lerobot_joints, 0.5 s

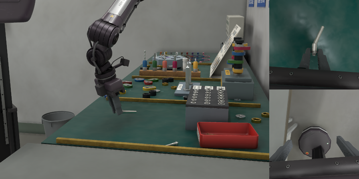R joints -8 1 -3 112 3 -104 24, 403 -215 1004, 0 0 -100, -41 -91 0, 110. L joints 73 57 -113 110 -73 -30 58, 336 327 966, -2 30 -95, 100 4 -1, 17. Torso joints 946. Base. Camera 1348 -226 1311, -83 51 -23, 53 85 -1
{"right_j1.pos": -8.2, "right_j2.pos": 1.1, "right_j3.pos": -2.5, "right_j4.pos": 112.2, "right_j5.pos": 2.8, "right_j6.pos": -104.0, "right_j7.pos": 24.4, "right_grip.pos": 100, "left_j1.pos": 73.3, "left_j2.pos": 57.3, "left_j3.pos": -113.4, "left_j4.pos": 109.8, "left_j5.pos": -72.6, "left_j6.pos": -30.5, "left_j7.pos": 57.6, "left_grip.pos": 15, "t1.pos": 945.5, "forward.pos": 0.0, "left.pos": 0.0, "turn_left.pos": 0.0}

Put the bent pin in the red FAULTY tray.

{"right_j1.pos": -8.2, "right_j2.pos": 1.1, "right_j3.pos": -2.5, "right_j4.pos": 112.3, "right_j5.pos": 2.8, "right_j6.pos": -104.0, "right_j7.pos": 24.4, "right_grip.pos": 100, "left_j1.pos": 81.7, "left_j2.pos": 60.9, "left_j3.pos": -113.9, "left_j4.pos": 99.4, "left_j5.pos": -66.7, "left_j6.pos": -23.7, "left_j7.pos": 25.6, "left_grip.pos": 0, "t1.pos": 945.3, "forward.pos": 0.0, "left.pos": 0.1, "turn_left.pos": 0.0}
